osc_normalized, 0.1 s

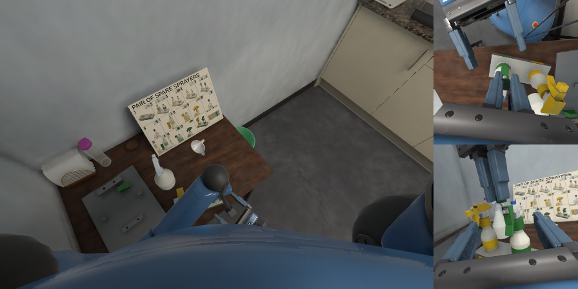R 263 -56 168, 69 71 17, 72 -70 0, 94. L 284 -23 221, 0 0 -100, -26 97 -1, 15. Base. Camera 94 -6 990, 47 -5 -88, -10 -100 0

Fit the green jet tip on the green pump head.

[0.000, 0.000, 0.000, 0.000, 0.000, 0.000, -1.00, -0.002, -0.006, -0.025, 0.000, 0.000, 0.000, 0.81, 0.000, 0.000, 0.000]
